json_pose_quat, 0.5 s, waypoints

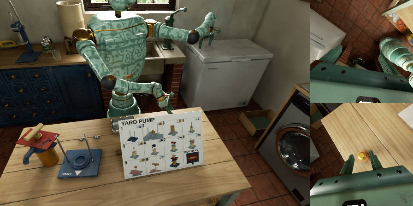R 495 122 50, 42 39 -82, 69 -73 1, 44. L 232 678 313, 0 0 -100, 0 -100 0, 110. Base. Camera 1117 -520 850, -60 48 -64, 59 80 4
{"right": {"position": [0.495, 0.122, 0.050], "rotation": [0.110, -0.885, -0.354, -0.284], "gripper": 0.044}, "left": {"position": [0.232, 0.678, 0.313], "rotation": [0.000, -1.000, -0.001, 0.001], "gripper": 0.110}, "base": [0.000, 0.000, 0.000]}

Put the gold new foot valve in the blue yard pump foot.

{"right": {"position": [0.499, 0.127, 0.031], "rotation": [0.114, -0.885, -0.353, -0.283]}}
